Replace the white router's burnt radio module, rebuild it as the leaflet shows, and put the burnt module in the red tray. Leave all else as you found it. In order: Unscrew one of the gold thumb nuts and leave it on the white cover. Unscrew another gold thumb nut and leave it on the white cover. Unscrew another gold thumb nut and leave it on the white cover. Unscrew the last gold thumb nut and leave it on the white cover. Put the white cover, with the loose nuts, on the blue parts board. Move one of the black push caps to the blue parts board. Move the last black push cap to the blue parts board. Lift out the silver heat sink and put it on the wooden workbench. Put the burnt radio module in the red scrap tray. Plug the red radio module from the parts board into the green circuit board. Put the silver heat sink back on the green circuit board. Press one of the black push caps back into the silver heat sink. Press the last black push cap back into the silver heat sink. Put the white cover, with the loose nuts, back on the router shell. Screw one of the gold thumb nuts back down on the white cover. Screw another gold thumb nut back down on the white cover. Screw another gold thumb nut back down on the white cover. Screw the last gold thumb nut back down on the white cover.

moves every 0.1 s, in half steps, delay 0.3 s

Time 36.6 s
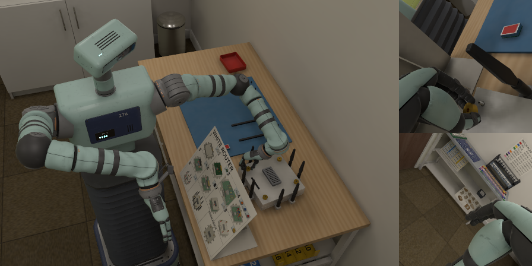C548 R479764393500600500538500407080t513490603i518589604m503590605e399695407 L562833498499600492599500487013t512474604i518449605m504447606e547763550

hold
hold
Lt501492498i500504499m500503499
Lt500497500i500501500m500501500
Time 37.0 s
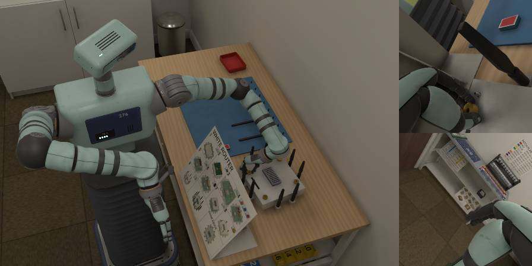C548 R479764393500600500538500407080t513490603i518589604m503590605e399695407 L562836497499600492599500487013t512474604i518450605m503448605e546765549

Lt500501500i500499500m500499500
Lt500501500i500499500m500498500
Lt500502500i500498500m500498500
Lt500502500i500497500m500497500
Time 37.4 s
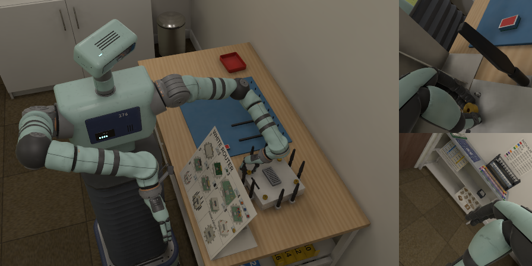C548 R479764393500600500538500407080t513490603i518589604m503590605e399695407 L562836497499600492599500487015t512475605i518449605m503447606e546765549

Lt500506500i500493500m500494500
Lt500510500i500489500m500492500
Lt501510500i500488500m500494500
Lt501508499i500490500
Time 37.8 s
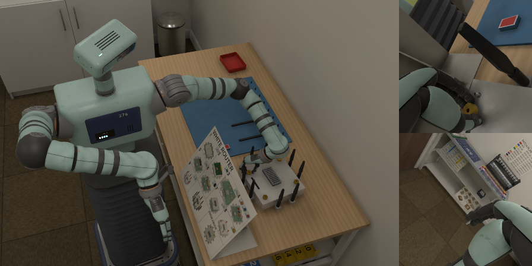C548 R479764393500600500538500407080t513490603i518589604m503590605e399695407 L562836497499600492599499487020t512478605i518446605m503444606e546765549

Lt500502500
Lt500498500
Lt500496500i500499500
Lt500497500i500501500
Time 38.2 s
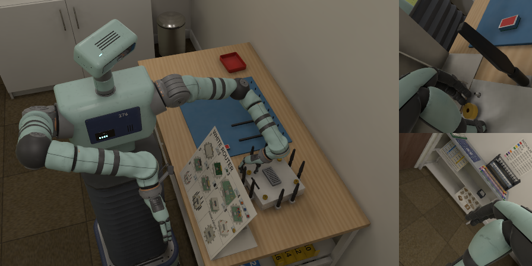C548 R479764393500600500538500407080t513490603i518589604m503590605e399695407 L562836497499600492599500487039t513487604i518434605m503438606e546765549

Lt500496499m500502499
Lt500491499i500505500m500503499
Lt501487497i500509499m500505498
L498496500t501488498i500509499m500503499
L498488500t500507501i500500501m500497501
L496480501i500497501
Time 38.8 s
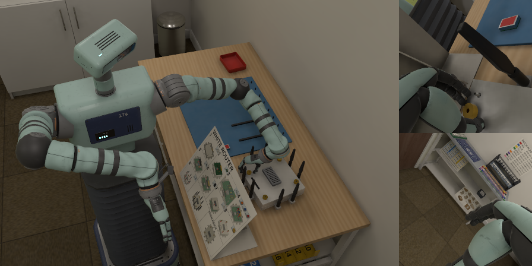C548 R479764393500600500538500407080t513490603i518589604m503590605e399695407 L562836497499600492599500487029t513479604i518436605m503440605e546765549

L496476501
L498478502
L498484502
hold
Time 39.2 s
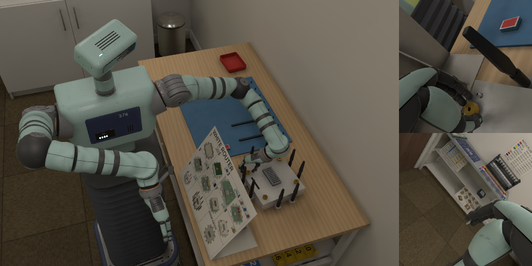C548 R479764393500600500538500407080t513490603i518589604m503590605e399695407 L562833497500600492599499487030t513481604i518439605m503438605e547763550

hold
hold
L498484500
L498466500
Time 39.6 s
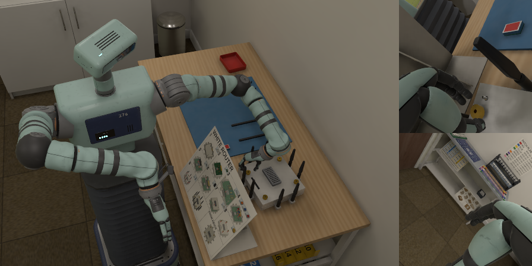C548 R479764393500600500538500407080t513490603i518589604m503590605e399695407 L562831497500600492599499487033t513484604i518438605m503438605e547761550

L504442499500496500500
L513424493500492500500
L535432481500484500500
L559450469500476502500
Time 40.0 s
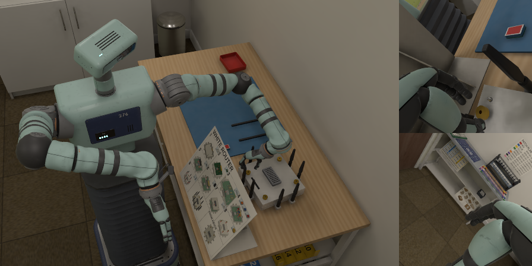C548 R479764393500600500538500407080t513490603i518589604m503590605e399695407 L563824497500600492599499488033t513484604i518438605m503438605e548756551

L566472459500470502500
L558490450500468500500
L538496440500466498500
L513498430500466498500
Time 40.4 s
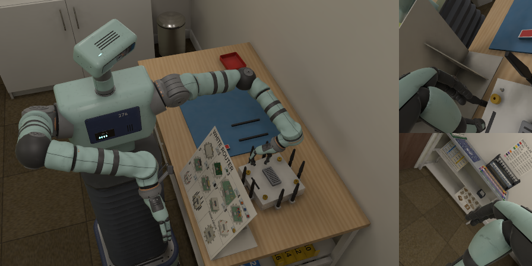C548 R479764393500600500538500407080t513490603i518589604m503590605e399695407 L574814491500600493600500505033t513484604i518438605m503438605e552751544

L489504423500466498500
L475516421500468498500
L476540437500476498500
L482560459498484500500
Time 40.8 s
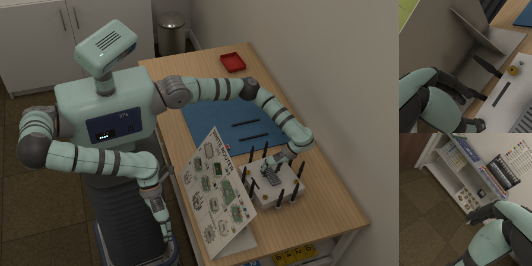C548 R479764393500600500538500407080t513490603i518589604m503590605e399695407 L578815476502600493595500530033t513484604i518438605m503438605e554756536

L490554479498492500500
L495538495
L496518501
hold
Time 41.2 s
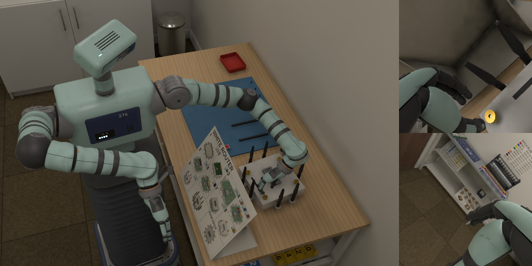C548 R479764393500600500538500407080t513490603i518589604m503590605e399695407 L575825466502600494591501542033t513484604i518438605m503438605e553765531

hold
hold
L498510500
L498526500498498498500
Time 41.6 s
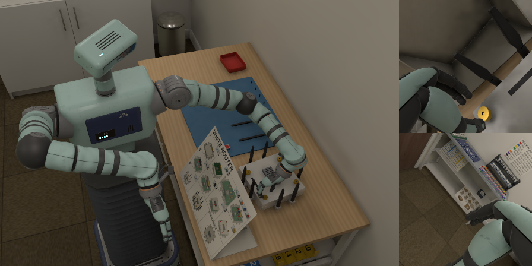C548 R479764393500600500538500407080t513490603i518589604m503590605e399695407 L575828466503600493591500542033t513484604i518438605m503438605e552767530

L498532500
L498528502500500498500
L496514501
hold
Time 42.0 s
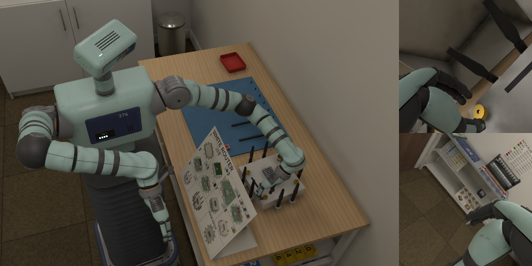C548 R479764393500600500538500407080t513490603i518589604m503590605e399695407 L575833465503600493590500543033t513484604i518438605m503438605e551770529

hold
hold
Lt500497500i500503500m500503500
Lt500495500i500505500m500505500
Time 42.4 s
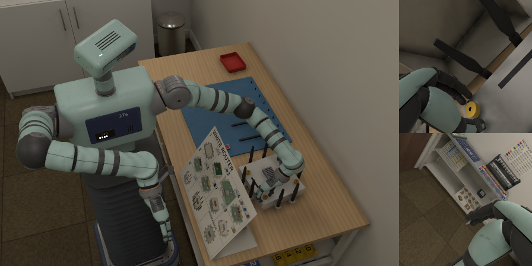C548 R479764393500600500538500407080t513490603i518589604m503590605e399695407 L575835465504600493590500543033t513484604i518438605m503438605e551772529

Lm500505500
Lt500496500i500505500m500505500
Lt500496500i500505500m500505500
Li500505500m500505500
Lt499496500i500505500m500506500
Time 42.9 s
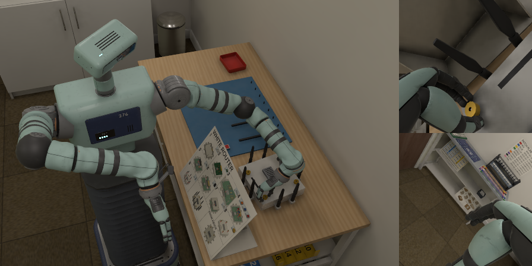C548 R479764393500600500538500407080t513490603i518589604m503590605e399695407 L575836465504600493590500543023t513479604i518443605m503443605e551772529

Lt499501500i500505500m500506500
Li500501500m500506500
Lt500496499i500503499m500501499
L498498502t501489498i499505498m500502498
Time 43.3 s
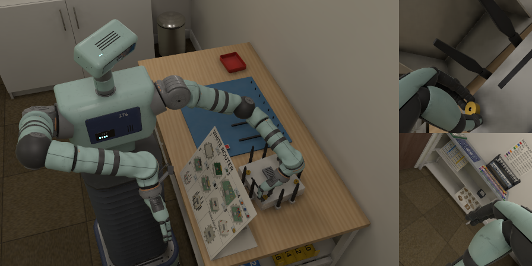C548 R479764393500600500538500407080t513490603i518589604m503590605e399695407 L575835465504600493590500543016t513477605i518448606m503449606e551772529

Lt501486496i499507497
L498496502500498500500t501490497i500506498
L498496500500484500500i500507498m501504498
L498496500500470500500
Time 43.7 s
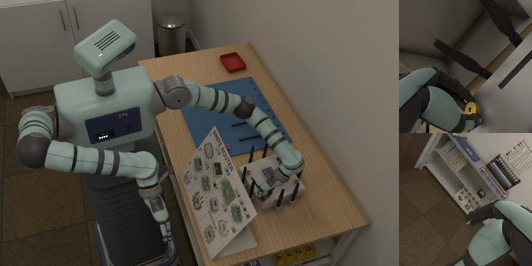C548 R479764393500600500538500407080t513490603i518589604m503590605e399695407 L575836465504600493590500543014t513475604i517449605m503449605e551772529

L498496500500464500500t500491498
L498496500500464500500t501489497i499508497m500505498
L498496500500464500500t501488497i499509497m500506498
L498496500500464500500t501487496
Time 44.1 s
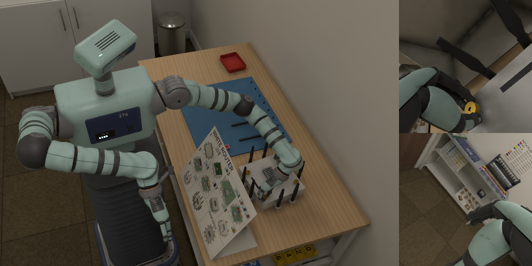C548 R479764393500600500538500407080t513490603i518589604m503590605e399695407 L575836465505600494581500559014t513475604i518449605m504449605e550771533

L498496500498464498500
L498496500498466498500
L498496500500478500500
hold
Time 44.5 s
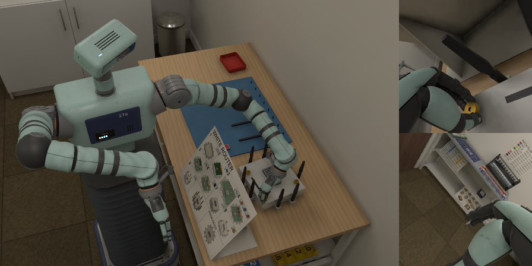C548 R479764393500600500538500407080t513490603i518589604m503590605e399695407 L575836465507600495559500581013t513475604i518449605m503449605e548770540

hold
Lt501490498i499507498m500504498
Lt500497499i500502499m500501499
Lt500501500i500499500m500499500
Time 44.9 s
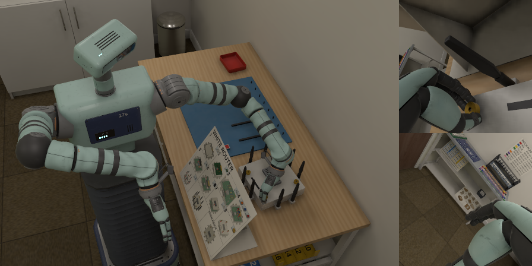C548 R479764393500600500538500407080t513490603i518589604m503590605e399695407 L575836465507600496554500584013t513475604i518449605m503449605e548770542

Lt500501500i500499500m500499500
Lt500502500i500498500m500498500
Lt500502500i500498500m500497500
Lt500506500i500493500m500493500
Li500493500m500493500
Lt500503500
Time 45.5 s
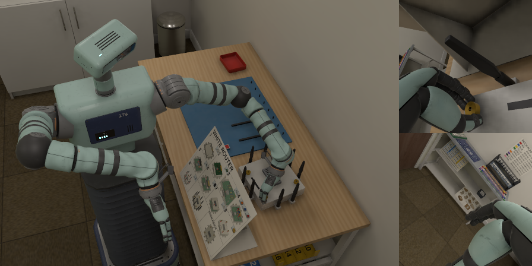C548 R479764393500600500538500407080t513490603i518589604m503590605e399695407 L575836465507600496554500584019t513478604i518446605m503447605e548770542

hold
L498496498
L499494486500502500500
L498494476
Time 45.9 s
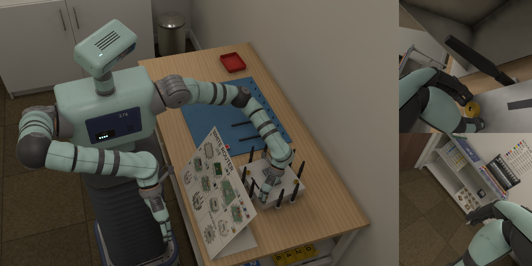C548 R479764393500600500538500407080t513490603i518589604m503590605e399695407 L575836465507600496554500584030t513482604i518440605m503440605e548769542

L486494488
L473494509t500498500
L470494516
L478494514t503494500
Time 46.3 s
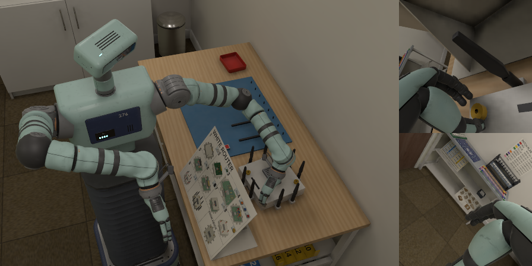C548 R479764393500600500538500407080t513490603i518589604m503590605e399695407 L575835462507600496555500584033t512485605i518440605m503440605e548770540

L494496522t502493500
L511496528t501497500
L518496521t500500499
L520498510t500501500
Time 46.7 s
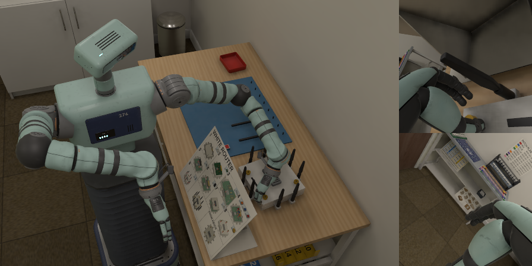C548 R479764393500600500538500407080t513490603i518589604m503590605e399695407 L571835466507600496555500584029t513481605i518440605m503440605e547768545

L526496495
L530496486t500501500
L533498490m500504499
L529498494i499504499
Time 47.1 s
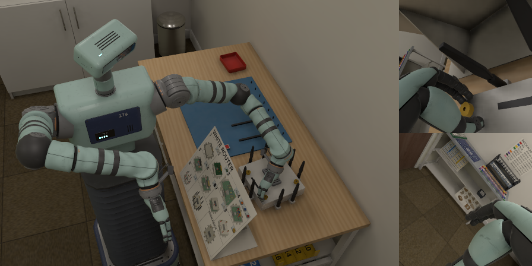C548 R479764393500600500538500407080t513490603i518589604m503590605e399695407 L576835468506600496555500584031t513481604i518439605m503436606e547769543

L506498491i499506499m500501500
L481496483i499506499
L466494480i500501500m500499500
L464494482
